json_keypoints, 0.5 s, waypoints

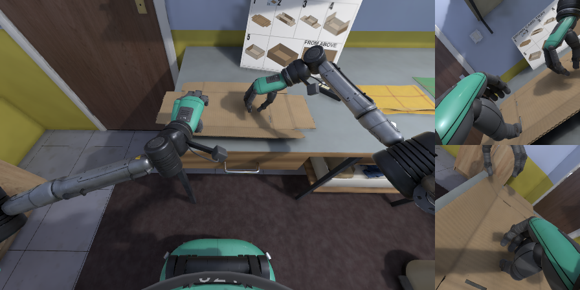R 607 -137 811, 1 18 -98, 7 98 18, 20, tips 10 28 124, 24 64 125, 3 62 125, -12 63 122, -28 65 109. L 515 47 870, 61 -12 -78, -77 15 -62, 59, tips 15 -10 124, 21 -83 125, 4 -84 125, -13 -84 122, -28 -86 109. Base. Head 0 44. Camera 167 0 1218, 56 0 -83, 0 -100 0
{"right": {"points": [606.0, -158.0, 928.6, 605.7, -156.2, 807.0, 608.3, -117.0, 814.1], "thumb": [10.4, 28.3, 123.8], "index": [24.0, 64.0, 125.4], "middle": [3.2, 62.4, 125.2], "ring": [-12.4, 62.7, 121.7], "little": [-27.8, 64.7, 109.5]}, "left": {"points": [441.5, 61.3, 963.5, 484.9, 53.0, 845.2, 545.2, 41.2, 894.3], "thumb": [15.0, -9.7, 124.5], "index": [21.4, -83.2, 125.3], "middle": [3.9, -83.5, 125.3], "ring": [-12.7, -84.5, 121.6], "little": [-27.9, -86.3, 109.4]}, "base": [0.0, 0.0, 0.000], "head": [0.001, 0.767]}

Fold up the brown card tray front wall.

{"right": {"points": [611.7, -141.3, 934.3, 610.9, -149.8, 811.7, 614.9, -97.8, 819.4], "thumb": [14.1, 22.6, 124.7], "index": [22.0, 70.6, 125.5], "middle": [3.4, 70.2, 125.5], "ring": [-12.4, 69.9, 121.7], "little": [-27.8, 72.8, 109.5]}, "left": {"points": [426.8, 65.1, 958.6, 470.3, 55.0, 840.6, 529.2, 41.0, 889.1], "thumb": [15.0, -10.7, 124.5], "index": [21.4, -82.2, 125.3], "middle": [3.9, -83.7, 125.3], "ring": [-12.7, -83.8, 121.6], "little": [-27.9, -85.3, 109.4]}, "base": [0.1, 0.0, 0.000]}
